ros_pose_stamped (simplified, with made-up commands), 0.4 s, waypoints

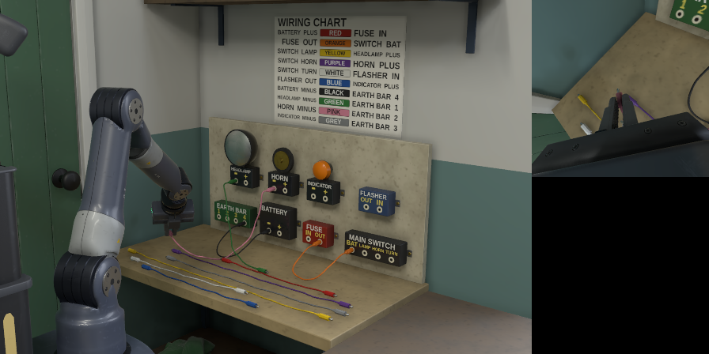R 514 251 853, 37 53 -76, 82 -57 -1, 10. Base. Camera -749 -1180 1432, 74 63 -22, 65 -76 0
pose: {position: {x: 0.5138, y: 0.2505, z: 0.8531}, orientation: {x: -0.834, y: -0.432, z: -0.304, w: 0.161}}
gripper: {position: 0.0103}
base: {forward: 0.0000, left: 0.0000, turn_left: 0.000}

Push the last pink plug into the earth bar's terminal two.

pose: {position: {x: 0.5924, y: 0.2473, z: 0.8518}, orientation: {x: -0.907, y: -0.241, z: -0.334, w: 0.088}}
gripper: {position: 0.0003}
base: {forward: 0.0001, left: 0.0000, turn_left: 0.000}
